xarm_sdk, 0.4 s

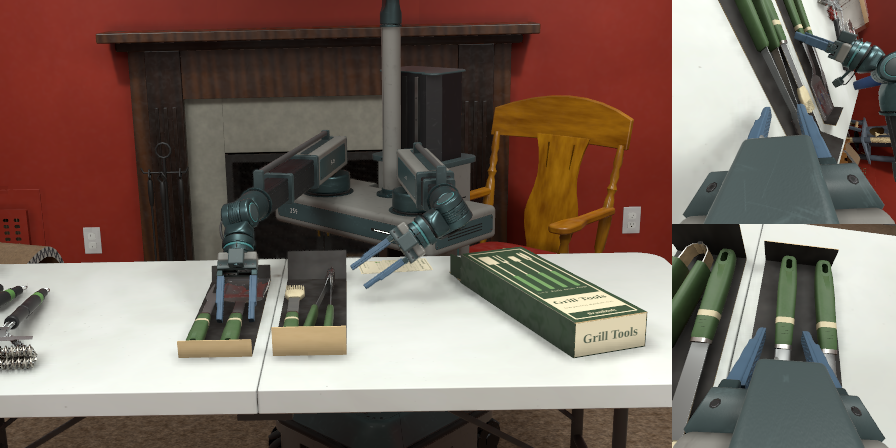R 786 326 18, 50 52 -69, 72 -70 0, 52. L 509 414 57, 71 -46 -53, 16 -63 76, 38. Camera 1846 1724 663, -67 -70 -25, -72 70 -2
right.set_servo_cartesian([786.0, 326.0, 18.0, -179.9, -46.1, 45.6])
right.set_gripper_position(553)
left.set_servo_cartesian([508.9, 414.1, 56.8, 124.9, -22.2, 42.6])
left.set_gripper_position(400)

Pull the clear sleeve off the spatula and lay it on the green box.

right.set_servo_cartesian([785.3, 325.1, 18.2, -180.1, -46.2, 45.7])
right.set_gripper_position(128)
left.set_servo_cartesian([508.9, 413.9, 57.0, 124.9, -22.2, 42.6])
